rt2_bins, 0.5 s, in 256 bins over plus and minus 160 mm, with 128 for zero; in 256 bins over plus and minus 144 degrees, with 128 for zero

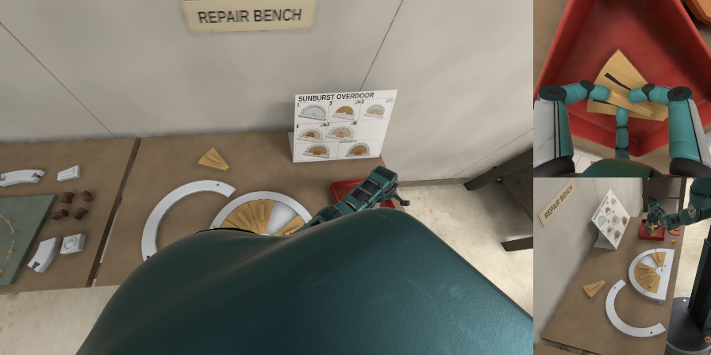R 86 -566 858, 3 3 -100, 31 95 4, 26, tips 0 -28 136, 16 9 137, -16 9 137. Base. Head -37 61. Camera 83 -40 1620, 39 -30 -87, -60 -80 0

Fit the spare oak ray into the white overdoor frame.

0 128 128 128 128 128 128 188 128 128 129 133 132 128 123 131 128 128 128 128 128 128
